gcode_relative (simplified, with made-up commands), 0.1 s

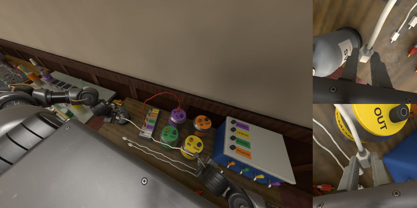R 350 -134 930, 49 8 -87, 85 -28 45, 21. L 337 461 973, 30 3 -95, -90 -31 -29, 21. Base. Camera 117 36 1610, 56 30 -77, 47 -88 0

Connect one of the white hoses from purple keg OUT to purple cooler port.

T1 G91 G1 X6.3 Y-3.4 Z3.8 A1.3 B-0.7 C-0.6 S0.0
T2 G91 G1 X5.4 Y-8.3 Z4.3 A-1.3 B-0.5 C0.4 S0.1
